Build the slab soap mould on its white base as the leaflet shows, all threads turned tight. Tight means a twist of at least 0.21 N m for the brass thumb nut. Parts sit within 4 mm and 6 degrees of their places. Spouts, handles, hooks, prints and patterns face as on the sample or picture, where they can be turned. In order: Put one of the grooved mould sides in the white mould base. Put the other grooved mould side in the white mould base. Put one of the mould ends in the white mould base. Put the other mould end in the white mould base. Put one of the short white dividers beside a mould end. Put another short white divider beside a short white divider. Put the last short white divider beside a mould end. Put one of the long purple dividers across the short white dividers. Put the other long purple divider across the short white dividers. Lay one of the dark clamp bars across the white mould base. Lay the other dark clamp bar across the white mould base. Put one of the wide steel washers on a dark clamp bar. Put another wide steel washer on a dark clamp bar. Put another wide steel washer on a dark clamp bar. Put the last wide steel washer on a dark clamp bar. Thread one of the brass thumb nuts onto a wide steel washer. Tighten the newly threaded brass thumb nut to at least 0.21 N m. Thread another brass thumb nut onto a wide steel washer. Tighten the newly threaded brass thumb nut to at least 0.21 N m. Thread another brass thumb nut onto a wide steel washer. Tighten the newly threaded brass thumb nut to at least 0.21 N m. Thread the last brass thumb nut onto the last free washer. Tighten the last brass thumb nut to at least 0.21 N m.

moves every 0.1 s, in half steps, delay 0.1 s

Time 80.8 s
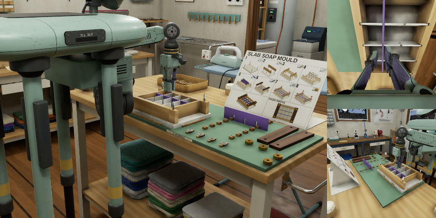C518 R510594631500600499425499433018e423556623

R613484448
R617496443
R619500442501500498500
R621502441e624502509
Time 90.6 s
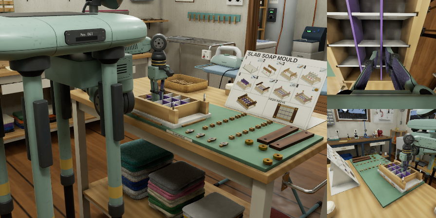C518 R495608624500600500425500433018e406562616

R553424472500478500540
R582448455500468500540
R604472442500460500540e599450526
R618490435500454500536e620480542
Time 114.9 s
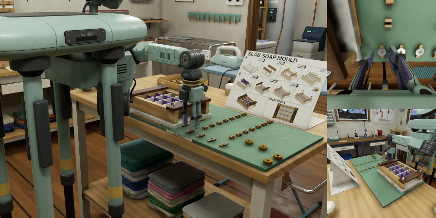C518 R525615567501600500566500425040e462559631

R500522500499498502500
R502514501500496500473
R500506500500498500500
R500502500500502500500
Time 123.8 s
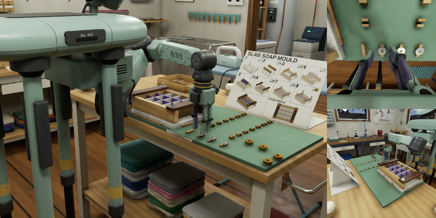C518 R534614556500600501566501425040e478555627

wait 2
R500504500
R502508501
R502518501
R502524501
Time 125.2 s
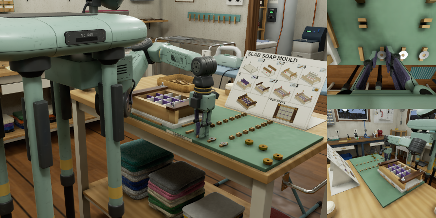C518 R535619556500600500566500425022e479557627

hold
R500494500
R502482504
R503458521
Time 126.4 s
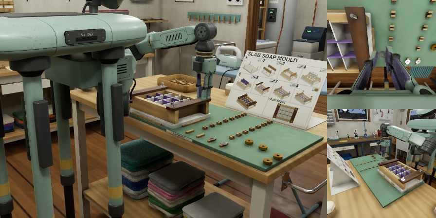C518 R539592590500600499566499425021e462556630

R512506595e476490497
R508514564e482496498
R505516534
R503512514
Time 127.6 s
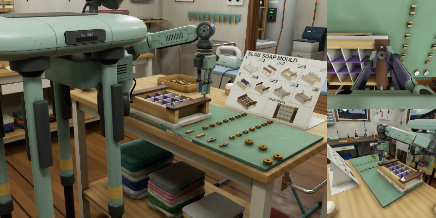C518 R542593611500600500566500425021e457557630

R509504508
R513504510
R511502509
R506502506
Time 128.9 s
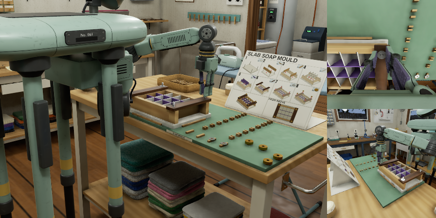C518 R544596614500600500566500425021e459558631

R500512500
R500516500
R500514500
R500510500
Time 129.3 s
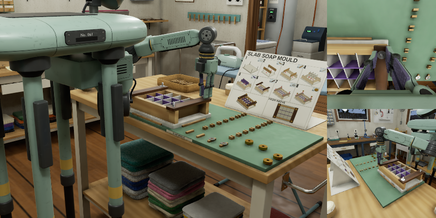C518 R544598613500600500566500425021e458559631

R500506500500500500513
hold
hold
hold
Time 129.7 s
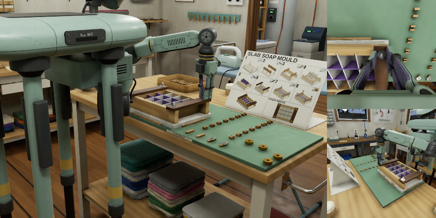C518 R544599614500600500566500425027e458560631

hold
hold
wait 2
R500492500
R499480497
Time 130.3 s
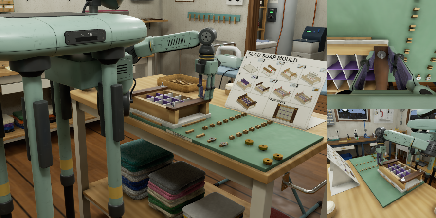C518 R544599613500600500566500425034e458560631

R500460486
R500448469
R500456439
R500476408500500500506
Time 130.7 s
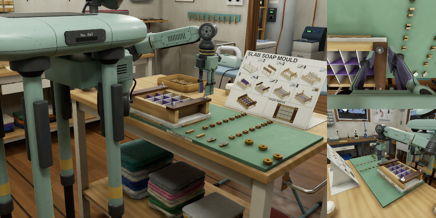C518 R544592611500600500566500425034e459556630

R498496381
R499510365
R498534362
R499556361e570510494
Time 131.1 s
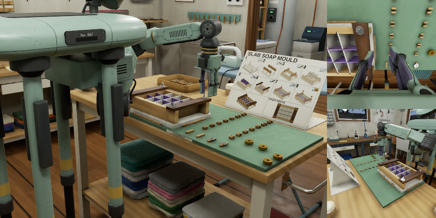C518 R544590589500600501566501425040e465550627

R498574362e588534498
R498582367e595534491
R498580381e596540486
R499570403e586538483
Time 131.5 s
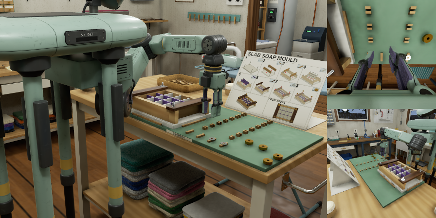C518 R544601564500600501566501425040e481552625

R500546439e555524487
R501526465
R500510486
hold
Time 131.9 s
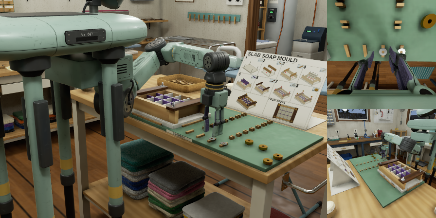C518 R544614547500600501567501425040e494557622

hold
hold
hold
R502504501
R502508501
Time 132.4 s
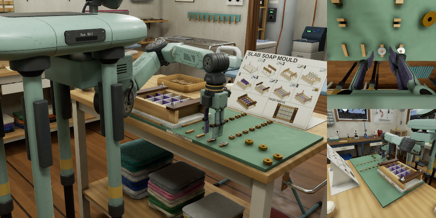C518 R543614546500600500566500425040e495557622

R500518500
R500524500
R500522500500498500500
R500514500500496500473
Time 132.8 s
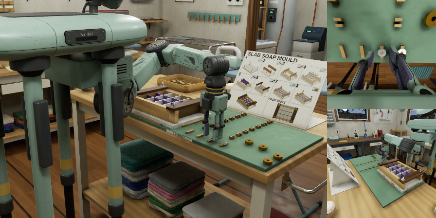C518 R544617546500600500566500425040e495559622

R500506500500498500500
R500502500500502500500
R500500500500504500500
hold
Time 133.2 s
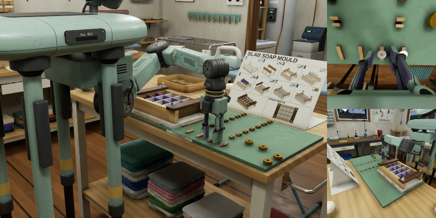C518 R544619546500600500567500426040e495559622

hold
hold
hold
hold
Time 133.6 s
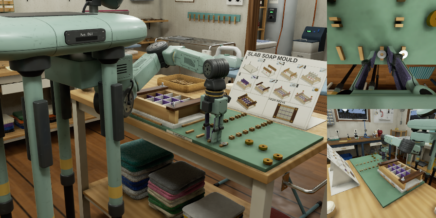C518 R544619546500600500566500425025e495559622

hold
R500494500
R499484502
R490460513
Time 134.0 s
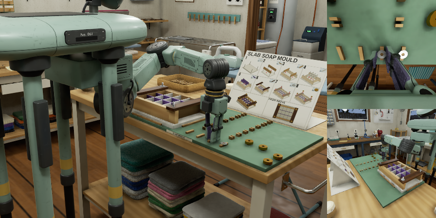C518 R544619546500600500566500425021e495559622

R474440526500500500490
R453420549e428488526
R434412568e404496533
R421412582e385504534
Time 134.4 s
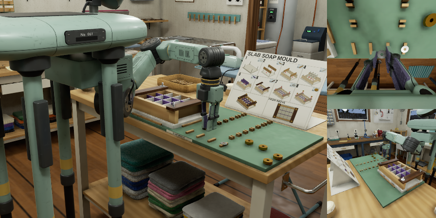C518 R539608551500600500566500425021e486556625

R412418592e372504529
R408438596e351498516
R408460596e339494501
R409482594e334498486
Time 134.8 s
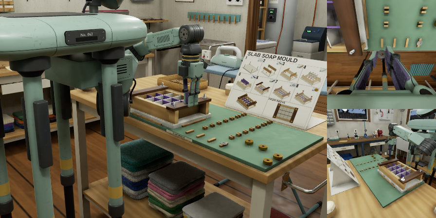C518 R522592569501600500566499425021e460557630

R410494595e326494465
R409500597e330496448
R409500594e338490428
R409500594e356494420
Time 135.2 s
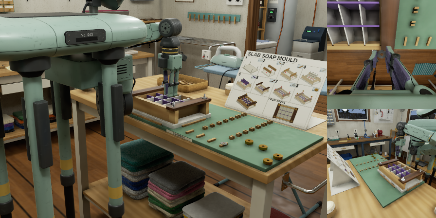C518 R503589588500600500566499425021e425557624

R408502596e374498415
R410502595e396496414
R410502595e413492413
R409500597e429494421
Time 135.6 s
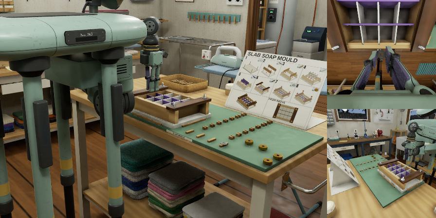C518 R485589607500600499566499425021e399556608

R412502592e447496434
R425510578e464506456
R439516564e473506467
R463520541e484498476
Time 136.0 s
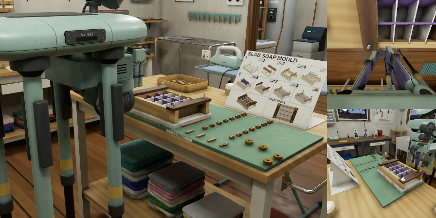C518 R468590625500600499566499425021e387556594

R479518522e493490481
R493512507e497492489
hold
hold
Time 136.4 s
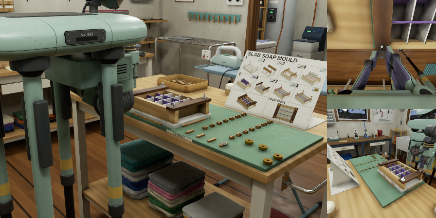C518 R462593631500600500566500425021e385555590

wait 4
R505502503
R509504508
R511504509
R509504508
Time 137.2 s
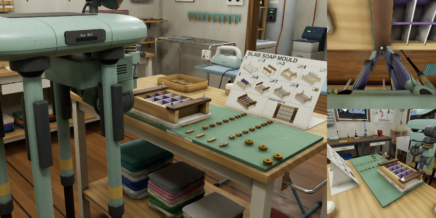C518 R463594632500600500566500425021e385555591

R507504504
R503508502
R502508501
R500508500
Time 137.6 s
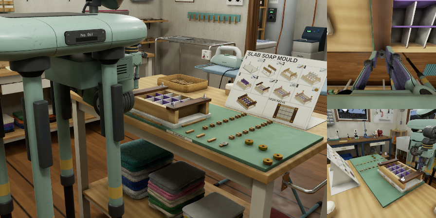C518 R465595633500600500566500425021e386555593

hold
hold
hold
R500508500
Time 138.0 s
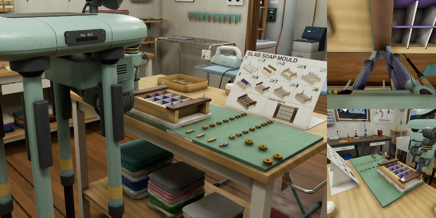C518 R465596633500600500566500425021e386556593

R500514500
R498516499
R498514499
R500510500
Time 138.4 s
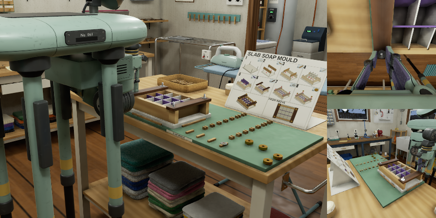C518 R464598632500600500566500425021e386557593

R500506500500500500513
hold
hold
hold
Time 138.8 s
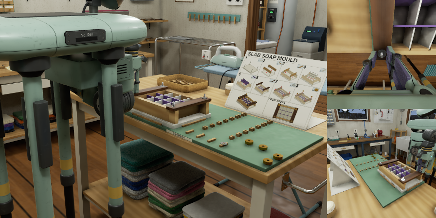C518 R464599633500600500566500425029e386557593

hold
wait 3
R502494501
R503482499
R507462493
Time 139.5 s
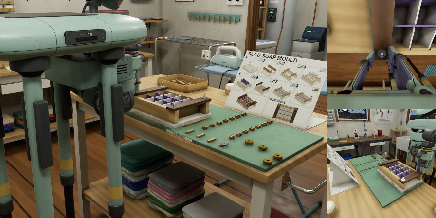C518 R464599632500600500566500425034e386557593

R516450482
R537456459
R558472437500500500506e525478520
R574490419e534492540
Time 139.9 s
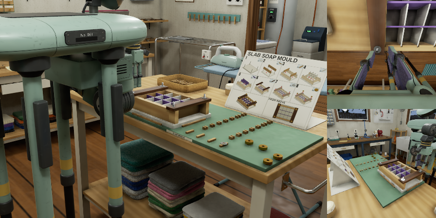C518 R468591629500600500566500425034e388552593

R585498409e546494552
R588500404e560498566
R590500401e576502578
R590500401e589490572
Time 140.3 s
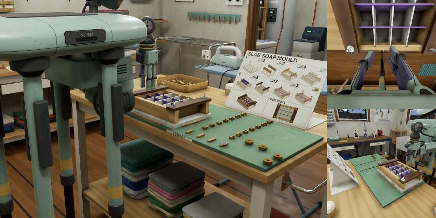C518 R484589611499600501566501425040e397550603

R592502402e604480564
R592502402e621480563
R592500402e635488563
R593500400e652490554
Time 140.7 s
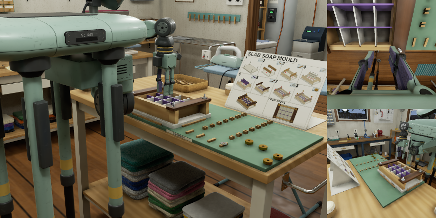C518 R502589591499600501566501425040e418546616

R590502401e666504547
R591508399e676514534
R592520402e680522517
R593540400e673522499
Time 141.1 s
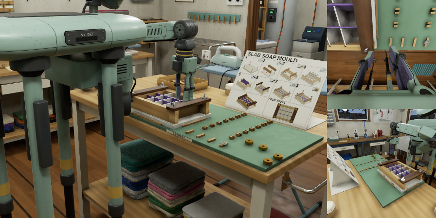C518 R520590571499600501566501425040e451546625

R592558402e663526484
R592574402e661540473
R588580404e650548464
R575576417e617538460
